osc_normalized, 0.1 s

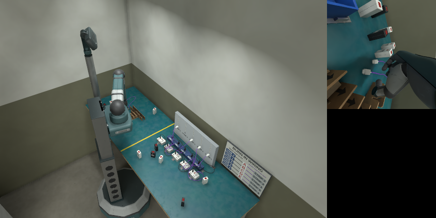R 225 520 45, 49 16 -86, -31 95 0, 18, tips 16 23 106, 17 70 107, 6 43 74. Base. Camera -116 -1354 1617, 29 71 -65, 93 -37 1

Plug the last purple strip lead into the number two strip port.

[0.002, -0.006, -0.022, 0.000, 0.000, 0.000, 0.62, 0.000, 0.000, 0.000, 0.000, 0.000, 0.000, 0.000, 0.000, 0.000, 0.000, 0.000, 0.000]
